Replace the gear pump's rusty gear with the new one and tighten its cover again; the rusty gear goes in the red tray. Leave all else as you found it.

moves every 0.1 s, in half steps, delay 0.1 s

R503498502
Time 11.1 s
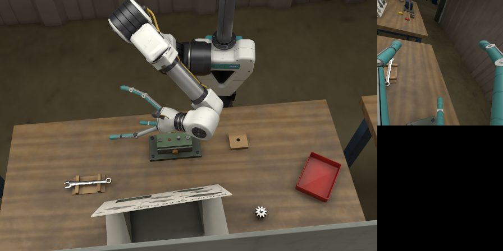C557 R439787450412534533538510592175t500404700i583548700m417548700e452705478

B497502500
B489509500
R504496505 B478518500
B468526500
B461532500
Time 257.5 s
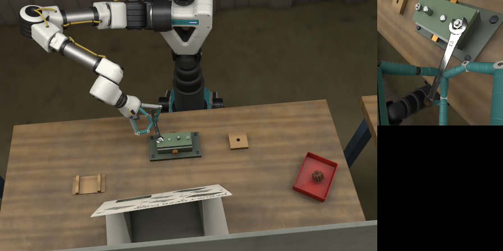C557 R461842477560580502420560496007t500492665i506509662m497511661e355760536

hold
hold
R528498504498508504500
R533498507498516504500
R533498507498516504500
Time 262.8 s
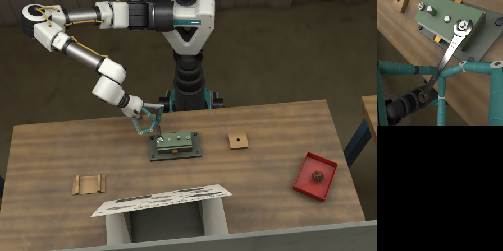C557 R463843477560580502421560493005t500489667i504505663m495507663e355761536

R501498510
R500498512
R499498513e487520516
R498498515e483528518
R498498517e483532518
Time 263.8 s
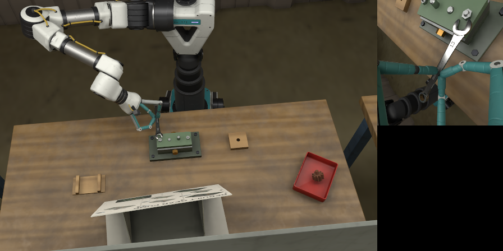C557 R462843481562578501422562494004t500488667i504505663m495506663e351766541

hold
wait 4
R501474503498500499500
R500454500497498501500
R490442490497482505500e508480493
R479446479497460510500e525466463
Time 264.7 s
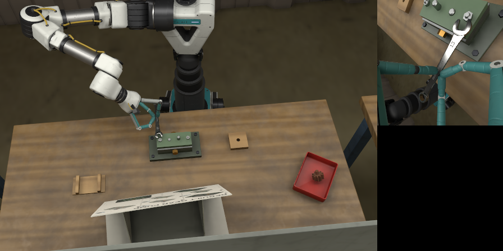C557 R461839481562578501422562493004t500488667i504505663m495506663e351765542

R472460468496442511500e536468440
R467470464497432510500e542472427
R465480465495428509500
R466486463495426509500
R467492461495426509500
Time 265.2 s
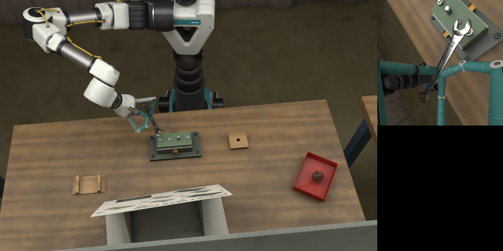C557 R454832476551583523428556459004t500488667i504505663m495506663e360759527

R467494461493426508500
R467496461493426508500e558492427
R467496461492426507500
R468496459490426506500
R469496460490428506500
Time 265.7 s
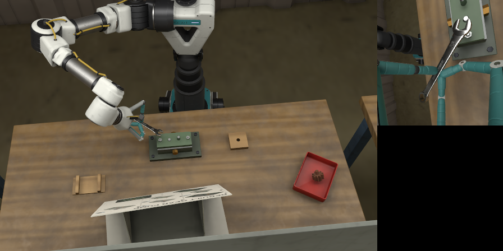C557 R445832468530587540457550425004t500488667i504505663m495506663e372758512

R469496460491428504500
R471496461489426503500e547502455
R472496459490426501500
R472496459490426501500
R474496460488426500500
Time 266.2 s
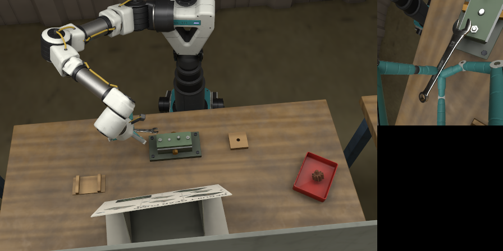C557 R437832460506590543501543410004t500489667i504504663m495506663e382759503

R475496463489426499500
R475496463489426499500e524492486
R475498463490428497500e521484491
R476496464490428497500e513486498
R477496467491426495500e505494498
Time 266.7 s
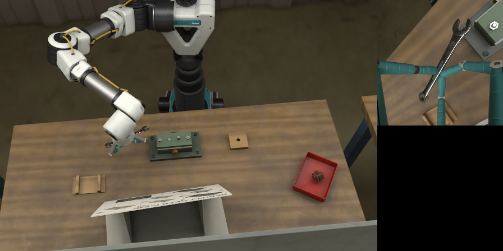C557 R430832451487593534547537420004t500488667i504504663m495506663e386757500

R478496465492426493500
R477496467492426493500
R476496469493426492500
R476496469493426492500
R478496470496426491500e479516509
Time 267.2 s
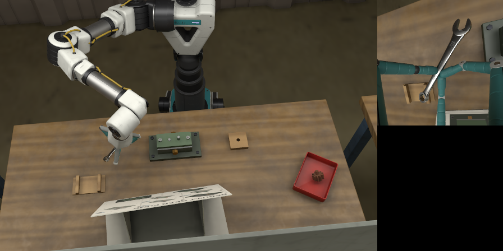C557 R424832442477595519584529454004t500488667i504504663m495506663e384759501

R478498470498428492500e480512512
R477496471498428492500e475512516
R477496471499428490500e472516517
R476496473499426490500e473516515
R477496476500426491500
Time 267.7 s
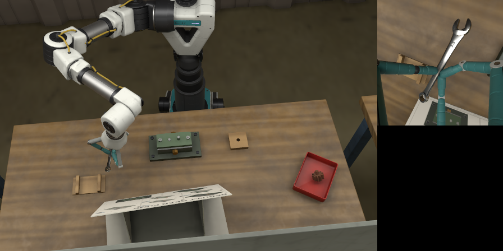C557 R419832434477597506597522502004t500488667i504504663m495506663e379761504

R475498475502426492500
R475494475503428490500
R478494481502436492500
R480496482504444493500
R480498482505442496500e489508508
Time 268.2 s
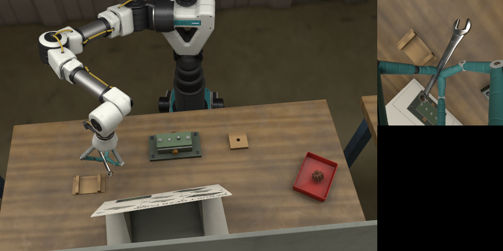C557 R414832429483599497586516549004t500488667i504504663m495506663e374765507

R477496480506436494500
R472494480506430494500
R470496479507428495500
R470500479507428495500
R469502478509428496500
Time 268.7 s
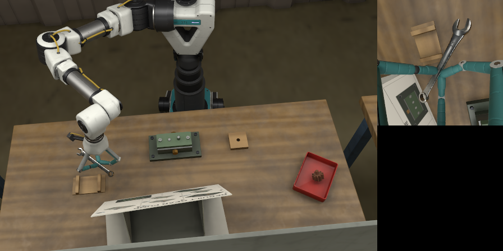C557 R409832424489599496554510583004t500488667i504504663m495506663e373767508

R469502478509426496500e504510493
R469506478510428499500
R470518479507432499500
R473526483507442499500
R482522490504460500500
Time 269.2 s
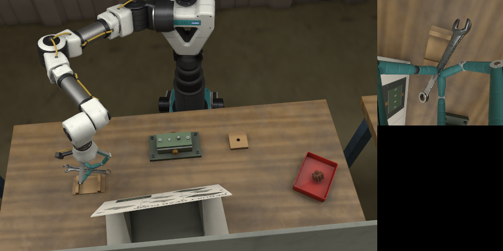C557 R402835419493600498507502600004t500488667i504504663m495506663e374769506

hold
hold
hold
hold
R501518503500498500500
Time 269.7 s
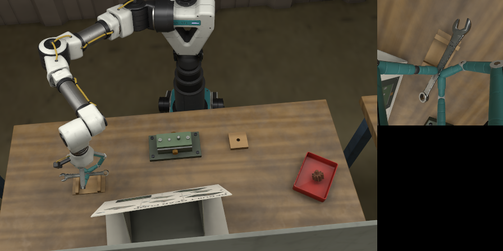C557 R400837418493600499494501600004t500488667i504504663m495506663e374771506

R501536503
R501552503501498498500
R502554501e498524495
R502552501e500520496
R504546502
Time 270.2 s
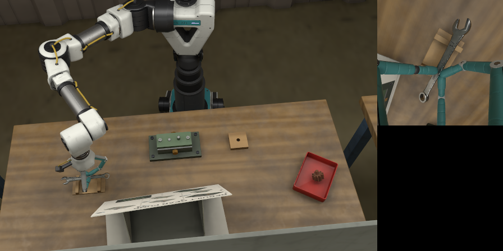C557 R400846418494600500493500600004t500488667i504504663m495506663e373774505

R503530504i491492494m510491494
hold
hold
hold
hold
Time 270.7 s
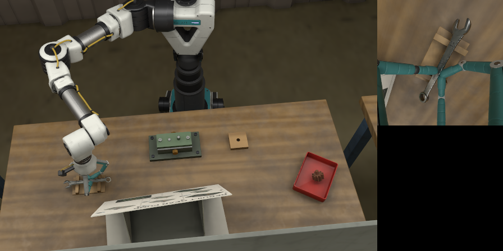C557 R400851418494600499493500600004t500488667i504504663m495506663e373776506

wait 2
R502500501
R502504501
R502510501
R503510504
R503506504
hold
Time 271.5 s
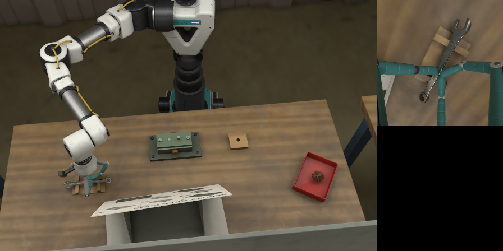C557 R400853418494600499493500600004t500488667i504504663m495506663e373777505

hold
hold
R502498501t500512492i493494496m508492496
Rt500503496i502499500m499497500
Rt500493499i512505503m489503503
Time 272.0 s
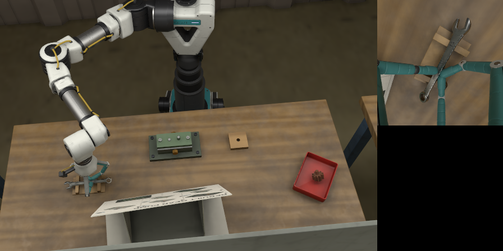C557 R400853418494600499493500600004t500488667i504504663m495506663e373777505

Rt500490500i515507504m485506504
Rt500489502i515507504m485506505
Rt500494501i507504502m493504502
Rt500499501i502501501m499501501
Rt500501500
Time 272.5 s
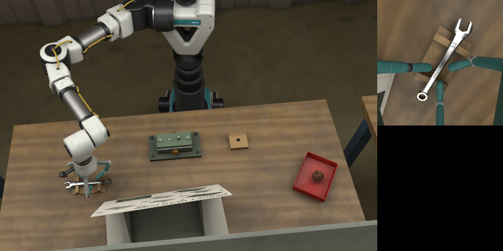C557 R400853418494600499493500600033t500477668i520512668m481511668e373777505

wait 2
R503480504
R503462504
R503446504
R501438503t500497500i502501500m497501500
R502428501t500492501i507504501m493504501
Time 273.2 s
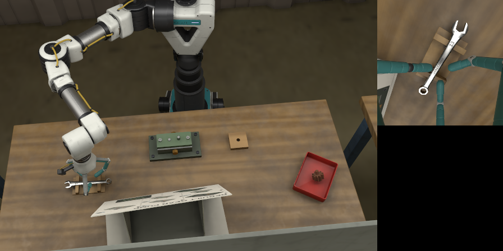C557 R400847418494600499493500600034t500477668i520512668m480512668e373775506

R504416502t500498500i502501500m498501500e512468495
R505402507494500503500t500495501i505503501m495503501e501458510
R506392515484500505500t500492515i507504515m492504515e486456526
R507392529467498507500t500483530i512507530m487507530
R509398542451498510500t500488526i509505525m491505525
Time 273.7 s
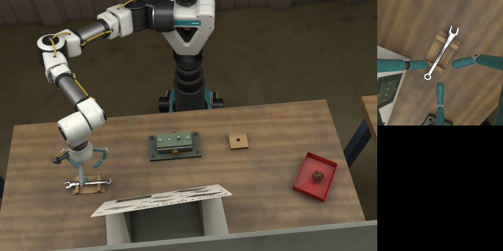C557 R401827419492599491492508599064t500462685i533519685m467519685e370767510

R510408549441498511500t500492513i510506514m490506514
R513414551437498511500t500492504i508504504m493504504
R516416550436498513500m494504502
R516418550436498513500
R516420550434498512500
